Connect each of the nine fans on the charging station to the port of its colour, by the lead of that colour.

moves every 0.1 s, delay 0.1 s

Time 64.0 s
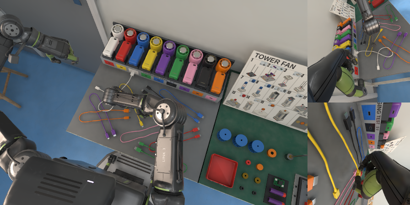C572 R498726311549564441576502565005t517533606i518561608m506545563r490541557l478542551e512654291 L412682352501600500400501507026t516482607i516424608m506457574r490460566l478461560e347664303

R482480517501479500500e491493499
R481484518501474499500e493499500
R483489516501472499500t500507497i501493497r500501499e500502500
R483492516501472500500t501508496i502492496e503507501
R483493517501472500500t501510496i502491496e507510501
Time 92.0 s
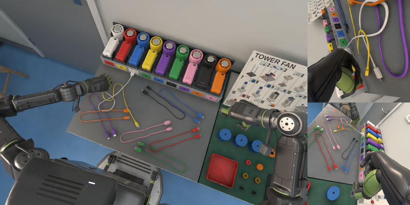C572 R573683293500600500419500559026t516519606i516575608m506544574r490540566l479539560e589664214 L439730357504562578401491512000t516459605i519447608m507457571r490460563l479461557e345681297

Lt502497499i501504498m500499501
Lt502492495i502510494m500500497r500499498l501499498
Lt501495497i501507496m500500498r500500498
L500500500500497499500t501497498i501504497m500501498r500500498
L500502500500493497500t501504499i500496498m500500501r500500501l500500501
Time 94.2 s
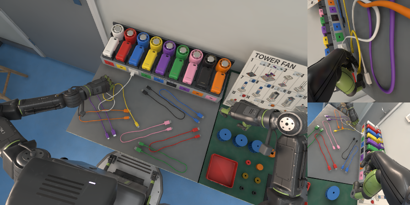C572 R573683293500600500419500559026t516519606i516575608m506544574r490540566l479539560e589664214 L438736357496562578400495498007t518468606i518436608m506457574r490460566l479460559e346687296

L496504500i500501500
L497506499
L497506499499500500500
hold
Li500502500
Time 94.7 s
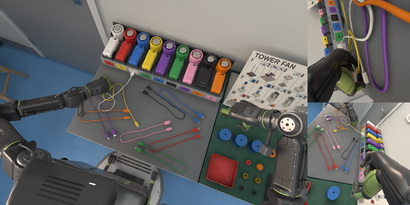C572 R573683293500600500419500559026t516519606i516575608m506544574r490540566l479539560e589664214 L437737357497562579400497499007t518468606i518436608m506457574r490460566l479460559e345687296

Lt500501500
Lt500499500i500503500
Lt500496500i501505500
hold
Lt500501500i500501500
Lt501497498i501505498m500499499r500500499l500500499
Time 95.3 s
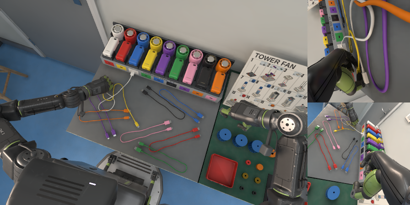C572 R573683293500600500419500559026t516519606i516575608m506544574r490540566l479539560e589664214 L438737357497562579400497499005t517467607i518437608m506457574r490460566l479460559e345687296

Lt501492495i502510495m501500497r500500497l500500497
Lt501489494i502513493
L497501499i502512494m500500497r500500497
L497495499m500500497r500500497l501499498
L498489500m500500497r500500497l501499498
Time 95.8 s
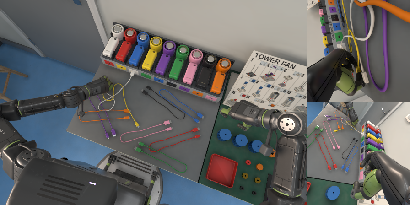C572 R573683293500600500419500559026t516519606i516575608m506544574r490540566l479539560e589664214 L437736357496562578400496498004t518466606i518438607m506457570r490460562l479460556e345686296

L499484500t501492496i502509496m500500497r500500497l501499498
L500484499t500496498i501506498m500500497r500500497l500500498
L500486499m500500497l500500498
L500490499t500494497i501507497m500500497r500499498l500500498
Lt500492496i501508496l500499498
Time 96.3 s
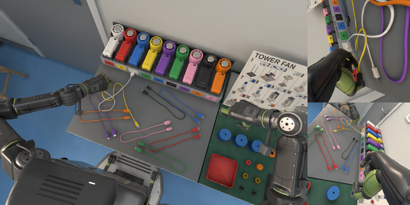C572 R573683293500600500419500559026t516519606i516575608m506544574r490540566l479539560e589664214 L437729357496562578400496498004t518467606i518438607m507457565r491460558l479459553e344683296

Lt501491496i502509496m500499498r499499498
Lt501490495i502510495r499499499
Lt501489494i502511494m500499499
Lm500499499r500498499
Lt501488494i502512494
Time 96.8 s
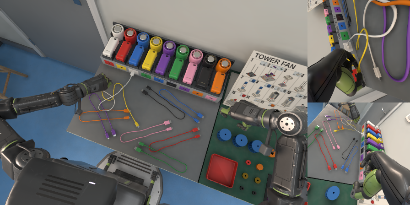C572 R573683293500600500419500559026t516519606i516575608m506544574r490540566l479539560e589664214 L437729357496562578400496498004t518466606i518438607m506455563r490458556l478458551e344683296

hold
hold
L502487500500501500500
L506477500500503499500t501487494
L517482502499512495500
L527493503498521492500t501491496i502509496
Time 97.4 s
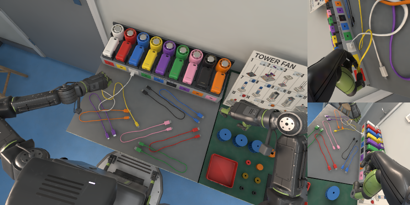C572 R573683293500600500419500559026t516519606i516575608m506544574r490540566l479539560e589664214 L440724357501562578400497503004t518466606i518438608m506455562r490457556l478458551e345681297

L525499503499520493500t500493496i501508496l500500499
L519501502499515494500t501491496i502509495
L515504501499513495500t501490495i502510494e509488513
L514505501499512496500t501488494i502511494
L509511501t500492496i501508496
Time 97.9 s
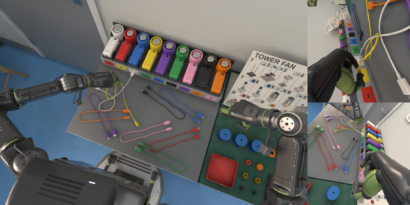C572 R573683293500600500419500559026t516519606i516575608m506544574r490540566l479539560e589664214 L453725358532562571406509534005t518466606i518438608m506455562r490457556l478458550e349676304

L505517500500502499500t500495498i501506498
L502513498
Li501506497
L499499499
hold
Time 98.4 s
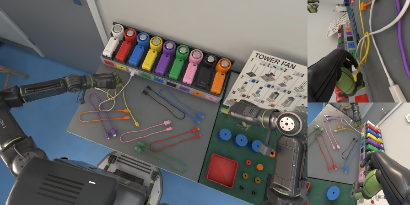C572 R573683293500600500419500559026t516519606i516575608m506544574r490540566l479539560e589664214 L455730359536562570408510538005t518467606i518439608m506455562r490457556l478458550e351678305

hold
hold
hold
hold
hold
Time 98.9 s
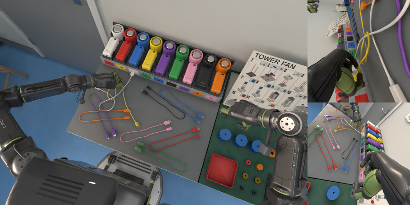C572 R573683293500600500419500559026t516519606i516575608m506544574r490540566l479539560e589664214 L455730359535562570408510538005t518467606i518439608m506455562r490457556l478458550e351678305

hold
L502498509503500499500t500493497i501507497
L505497519505501499500t500492496i501507496
L507497522504501499500i501508496
L506497519503501499500
L502499510
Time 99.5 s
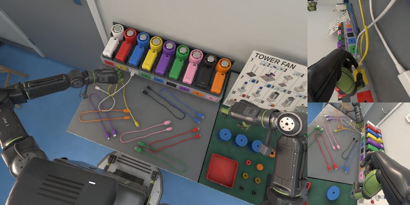C572 R573683293500600500419500559026t516519606i516575608m506544574r490540566l479539560e589664214 L458729368537558573409509539005t518467606i518439608m506455562r490457556l478458550e355680309

hold
Le500497501
hold
hold
L500499500
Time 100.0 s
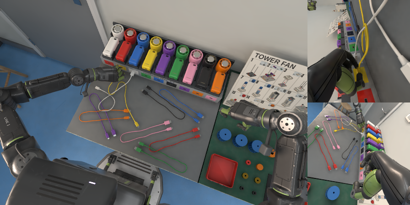C572 R573683293500600500419500559026t516519606i516575608m506544574r490540566l479539560e589664214 L458729368537557573409509540005t518467606i518439608m506455562r490457556l478458550e355680309

hold
L500499500501500500500
L500500501
L501500501501500500500
L502500501
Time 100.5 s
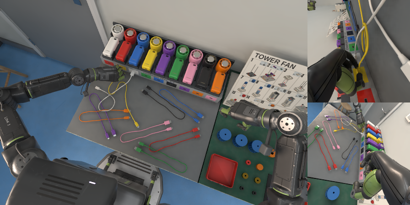C572 R573683293500600500419500559026t516519606i516575608m506544574r490540566l479539560e589664214 L458729369537556574409509540005t518467606i518439608m506455562r490457556l478458550e356680310

hold
L499499501
Lt501489495i502510494
L501499501t501488494i502512493
L501500501499500498500t502486493i503513493
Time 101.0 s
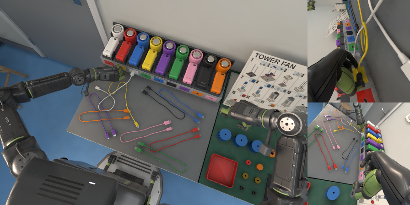C572 R573683293500600500419500559026t516519606i516575608m506544574r490540566l479539560e589664214 L459730369537556574409509540005t518467606i518439608m506455562r490457556l478458550e356680310

L500500501498500494500t501484492i503515492
L499499501499500496500t501482491i503516491
L499499502501500504500t501482490i502517490
L500499501503500508500t501484491i502515491
L501498500504499509500t501483490i500517490
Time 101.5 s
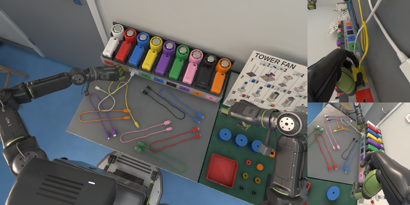C572 R573683293500600500419500559026t516519606i516575608m506544574r490540566l479539560e589664214 L458730370537556574409507540004t518466606i522439608m506455562r490457556l478458550e357679311

L502499500502500504500
L501499500499500497500t502483490
L501499500497500493500
L500499501497500492500
hold
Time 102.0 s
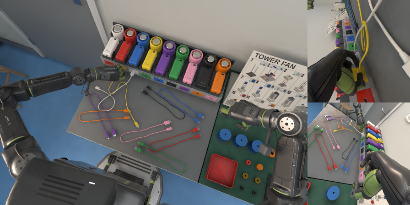C572 R573683293500600500419500559026t516519606i516575608m506544574r490540566l479539560e589664214 L459730370538556573409511539004t519466606i522439608m506455562r490457556l478458550e356681310

L500499502501500502500
L501499502501500504500
L500499501501500502500
L500499501
hold
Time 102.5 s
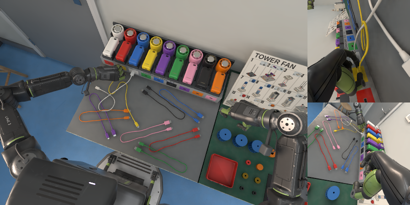C572 R573683293500600500419500559026t516519606i516575608m506544574r490540566l479539560e589664214 L459730370537556574408508539004t519466606i522439608m506455562r490457556l478458550e357679311

hold
L500499501495500496500
L499499501492501493500
L499499501496501498500
L500499501501500506500
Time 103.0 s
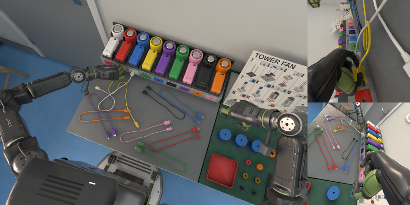C572 R573683293500600500419500559026t516519606i516575608m506544574r490540566l479539560e589664214 L459730370540560570409515539004t519466606i522439608m506455562r490457556l478458550e357684309

L500499501503500509500
L501499501503500508500
L501499501500500502500t503482490e504491505
L501499501498500494500
L500500501497500491500
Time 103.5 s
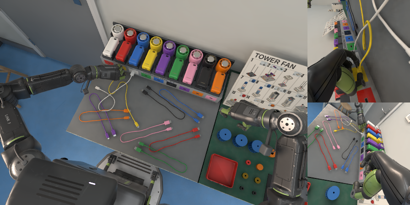C572 R573683293500600500419500559026t516519606i516575608m506544574r490540566l479539560e589664214 L459730370536561571409508540004t519466606i522439608m506455562r490457556l478458550e358678311

L499500502497500491500
L499499502499500498500
L500499502502500505500
hold
L501499503501499502500
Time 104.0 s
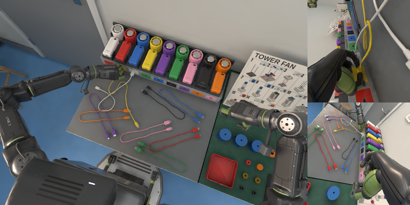C572 R573683293500600500419500559026t516519606i516575608m506544574r490540566l479539560e589664214 L459730370538560570409510540004t519466607i522439608m506455562r490457556l478458550e357680311

L501499503501499503500
L501499503502500504500
L501500504501500501500
L500499504499500497500e500508498
L499499503498500496500e500508498
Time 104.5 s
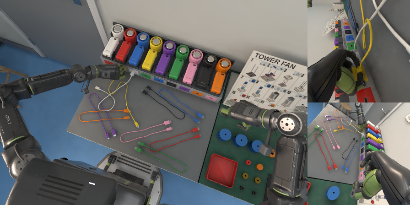C572 R573683293500600500419500559026t516519606i516575608m506544574r490540566l479539560e589664214 L459730371536561571409508540004t520466606i522439608m506455562r490457556l478458550e358678312

hold
hold
hold
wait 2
L501499503498499501500t503480488i500519488
L501499504495499503500t503478487i500520487
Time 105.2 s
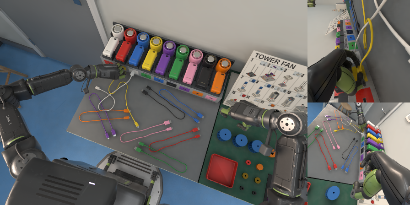C572 R573683293500600500419500559026t516519606i516575608m506544574r490540566l479539560e589664214 L459730371537561570409510539004t520466606i522439608m506455562r490457556l478458550e359678312

L501499506497499503500
L501501506499499503500i503520487
L500501507500499502500t502478487
L500500508501499501500
L500500509500499499500
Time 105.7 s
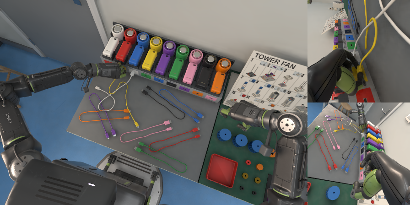C572 R573682292500600500419500559026t516519606i516575608m506544574r490540566l479539560e589664213 L459730372533565568408506539004t522466606i518438608m506455562r490457556l478458550e361675314

L499500506499500497500
L499500505499500497500
L500499504
hold
hold
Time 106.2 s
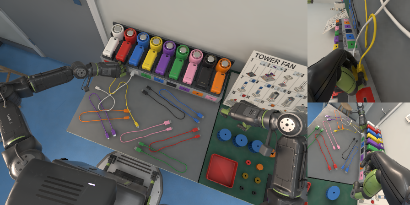C572 R573682293500600500419500559026t516519606i516575608m506544574r490540566l479539560e589664214 L459730373535565568408509539004t522466606i518438608m506455562r490457556l478458550e360677314

hold
L500499502t500480489i504519488
L500499501t500485493i503514492
L500499500t500495498i501505498
Lt500501500i499499500
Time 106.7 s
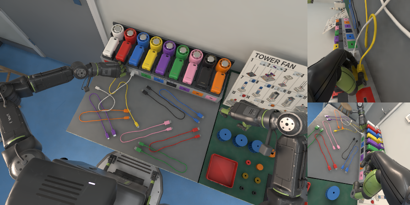C572 R573683293500600500419500559026t516519606i516575608m506544574r490540566l479539560e589664214 L459730373535565568408509539004t522466606i519439608m506455562r490457556l478458550e360677314

Lt500504501i499497500
Lt500506501i499495500
Lt497507501i499494499m500501505r500502504l501502503
Lt497504499i500497499m500502507r500501503l501502507
Lt497502499m500501508r500502507l500502506
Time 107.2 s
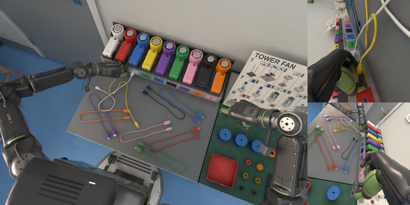C572 R573683293500600500419500559026t516519606i516575608m506544574r490540566l479539560e589664214 L460730373535565568408509539014t520473607i517432608m506456567r490458559l479461553e360677314

Lt498500499m500500506r500500504l500500509
L500501500t498500500m500500504r500500504l500500507
L499501498500499501500m500500503r500500502l500500506
L498502494500498503500r500500502l500499504
L497502490500498505500r500501501e500481503
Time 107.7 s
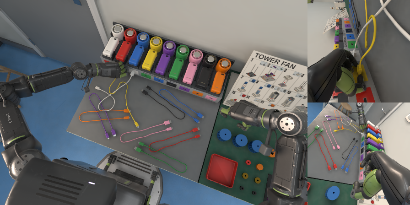C572 R573683293500600500419500559026t516519606i516575608m506544574r490540566l479539560e589664214 L459730372533565569407507537014t517473606i517432607m506457574r490459564l479461563e360674314

L496500488501498505500r500501501l500500499e500484502
L495500487502498504500r500501501
L496500490501498503500l500500498
Ll501500498
hold
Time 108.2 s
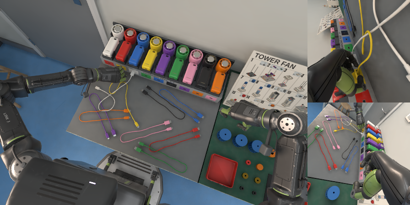C572 R573683293500600500419500559026t516519606i516575608m506544574r490540566l479539560e589664214 L457731367527566571406501535014t517473606i517432607m506457574r490460566l478461561e358671313

Ll500500498
L499499499t500498500i500501500l500500499
Lt500494498i500505498m500500498r500500498l500500498
Lt500498499i500502499m499500500r499500500l501500500
Lt501494498i501506498m500500498r500500498l500500498
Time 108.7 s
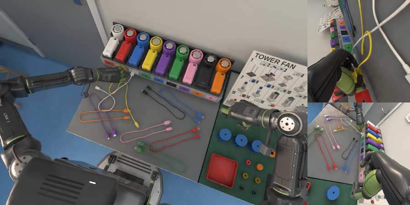C572 R573683293500600500419500559026t516519606i516575608m506544574r490540566l479539560e589664214 L457731367527566571406501535008t517469605i518435606m506457573r490460565l479461559e358671313

Lt500501500i500501500m500500501r500500501l500500501
Lt501496499i501506499m500500498r500499499l500500498
Lt500499502i500503502m500500502r500500502l500500501
Lt500498502
Lt499498502i500503502
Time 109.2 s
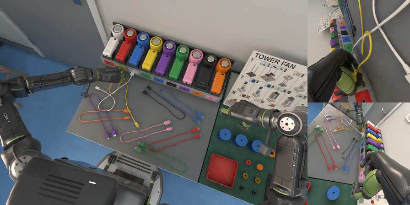C572 R573683293500600500419500559026t516519606i516575608m506544574r490540566l479539560e589664214 L457731367527566571406501535003t518467606i518440607m506457574r490460566l478461559e358671313

Lt500497500i501504500
Lt500497500i501505500
Lt500502499i500503500
Lt500496497i500505497m500500499r500500499l501500499
L500499500t501490494i501509494m500500497r500500497l501500497
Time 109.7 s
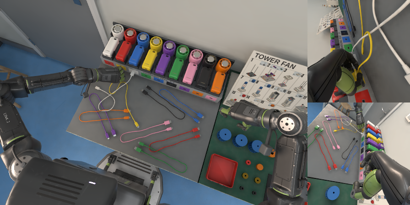C572 R573683293500600500419500559026t516519606i516575608m506544574r490540566l479539560e589664214 L457731367527566571406501535001t517467607i519444608m506457574r490460566l478461559e358671313

Lt501487494i502510494
Lt501489495i502509495m500500497r500500497l501500497
L501498502t502488494i502510494m500500497r500500497l501500498
L502498505t502486493i502511493m500500497r500500497l501500498
L502498507i502511493m500500497r500500497l500500498
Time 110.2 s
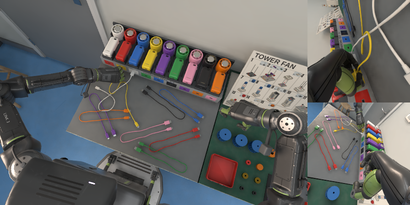C572 R573682293500600500419500559026t516519606i516575608m506544574r490540566l479539560e589664214 L457731367526566570406501535000t518466607i520446606m506457569r490460561l479461555e359671314

L503498509t501485492i501510495m500500497r500500497l500500498e506494505
L504498508t500491496m500500497l500500498e506493505
L505498510m500500497r500499498l500499498e508495506
L506499511m500500497e508496506
L505499512i500507497m500499498r500499498e508495506
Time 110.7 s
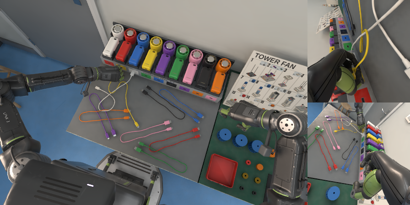C572 R572682292500600500419500559026t516519606i516575608m506544574r490540566l479539560e589664214 L457732368526566570406501535000t519460603i521450604m506457564r490460558l479460552e360669315

L505498513r499499499l500499499
Lm500499499
L506496509t500491496i500508497r500499499l500499499
Lr500498499
hold
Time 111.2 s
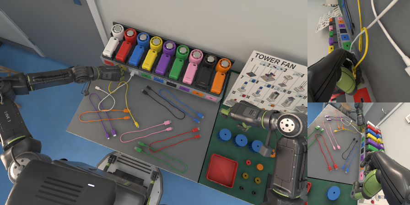C572 R573682292500600500419500559026t516519606i516575608m506544574r490540566l479539560e589664214 L457732370526566570406500535000t520460604i520450605m506455563r490458556l478459551e361668316

Lt500490495i501508496
Lt499489494i501509495
L501495498t501483490i503513491
L498497494t501482489i503514490
L497499494t500485490i502512491m500500501r500500501l500500501
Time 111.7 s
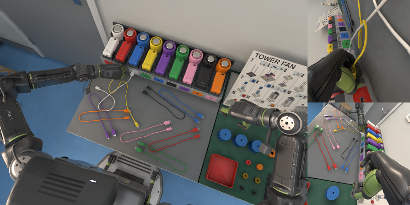C572 R573683293500600500419500559026t516519606i516575608m506544574r490540566l479539560e589664214 L458733372526565571406500535000t519459606i520450606m506455563r490457556l478459551e362669316

L498499495t500495496i501502497m500501505r500502503l501502502
Lt498507501i498489500m500501510r500502505l501502505
Lt498512501i498485501m500500508r500502508l501502507
Lt498512502i498487502m500500506
Lt499508500i498492501m500500504r500500504
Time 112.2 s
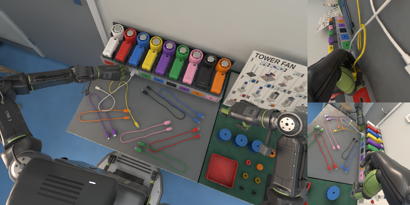C572 R573683293500600500419500559026t516519606i516575608m506544574r490540566l479539560e589664214 L457733370527566571406501535008t518469606i518436607m507456572r490460564l479461558e361669315

Lt500503500i499495501m499500504r500500502l500500502
Li499497500m499500504
Li499500500
Li500502500
Lt500499500i500503500
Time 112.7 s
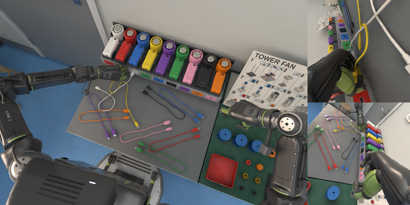C572 R573683293500600500419500559026t516519606i516575608m506544574r490540566l479539560e589664214 L457733370527566571406501535012t518472606i517433608m506457576r490460566l479461560e361669315

Lm500499500
L501497500
L504493502501500499500
L505492503t500496500m500500499
L502496501501500500500i500500499
L500498500
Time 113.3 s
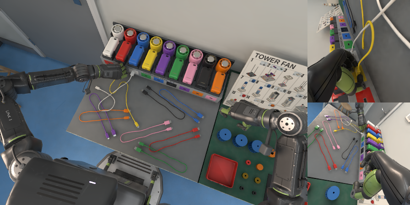C572 R573683293500600500419500559026t516519606i516575608m506544574r490540566l479539560e589664214 L459731372527565571406501535008t518469606i517434608m506457575r490460566l479461560e362669316

Lt500498500m500500499
hold
Lt500502500
Lt500498498i501505499m500500499r500500499l500500499
Lt501491494i502512495m500500497r500500497l500500497
Lt502483491i503517491l501500497
Lt502483491i503515491m500500497r500500497
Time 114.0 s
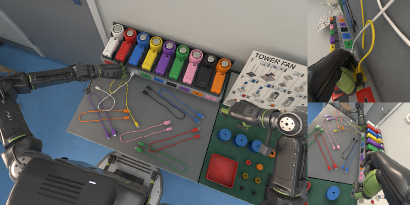C572 R573683293500600500419500559026t516519606i516575608m506544574r490540566l479539560e589664214 L459731372527565572406501535004t518466605i518438606m506457572r490460564l479461558e362669316

Lt502482491i503516492m500500497r500500497l501499497
Li503517491m500500497r500500497
Lm501500497r500500497l500500498
Lt501483489m501500497r500500497l500500498
L500501497500500502500
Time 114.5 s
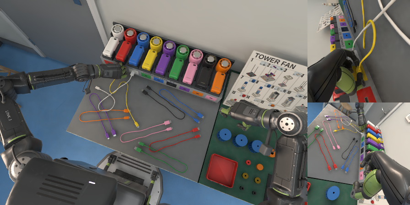C572 R573683293500600500419500559026t516519606i516575608m506544574r490540566l479539560e589664214 L459730372527564572406501534003t519466606i522438607m506456567r490460560l479461554e362669316

L500501495501500504500i499516490m500500497r500499498l500499498
L499501495
L499500495500501499500
L499498497499500497500t504482489m500499498r499499499l500499499
L499498497499500498500
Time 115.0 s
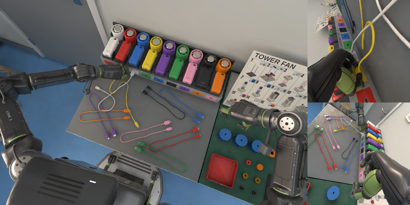C572 R573683293500600500419500559026t516519606i516575608m506544574r490540566l479539560e589664213 L459731371526565572406499535003t517466606i518438608m507456564r491459558l479460552e361670316

hold
Lm500499500r500499499l500499499
hold
L500499499
L501500502
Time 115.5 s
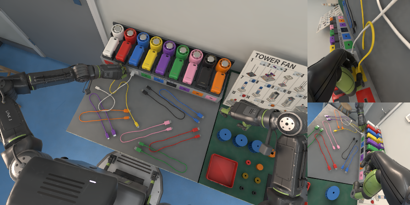C572 R573683293500600500419500559026t516519606i516575608m506544574r490540566l479539560e589664213 L459731371527565571406500535004t517466606i518439608m507455563r490458556l478458551e362669316

L501500504
L501499505
L500500503t501490495i501509495
L500500500t499500500i500501500
L499500499t499502500i500498500
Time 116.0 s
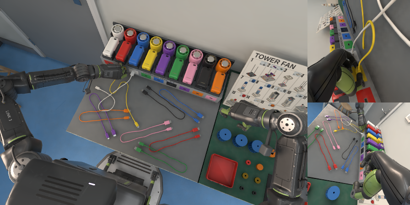C572 R573683293500600500419500559026t516519606i516575608m506544574r490540566l479539560e589664214 L459731371527565571406500535005t518467606i518439607m507455563r490458556l478458551e362668316

Lt499504501i499496500
L499499499t499507501i499493500m500501503r500501502l500501501
Lt500507501m500501506r500503503l501503503
L498495494t500504500i500498500r500501506l500501504
L495489487m500500506r500500504l500501503
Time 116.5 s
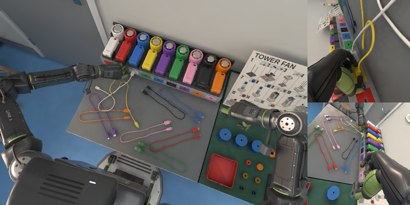C572 R573683293500600500419500559026t516519606i516575608m506544574r490540566l479539560e589664214 L459730371527565571406501535016t517475607i517432607m507456568r490460559l478460553e361669316

L494483480t500501499i500499500m500500505r500500503l501501506
L495479474500502500500t500501500m500501505r500500502
L507479469500506500500t498510501i498490500r500500502
L526481466500512501500t499509501r500500502
L541484465499517502500t499509503i498490504r500500502
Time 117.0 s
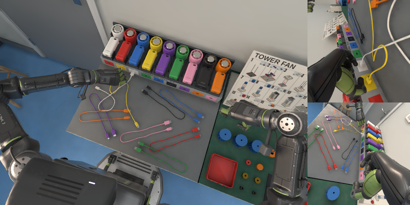C572 R573682293500600500419500559026t516519606i516575608m506544574r490540566l479539560e589664214 L463720356533565569410500544027t516483607i516424608m507457574r490460564l479461559e357667313

Re501500500 L547485466499518503500t499508510i499491512r500500502e531484522
L549487465500518502500t499506508i499492511e536486522
L549489465500517502500t500508512i500494512e539491521
L549492465500515502500t501507509i500494507e545494520
L550493466500514502500e550495518
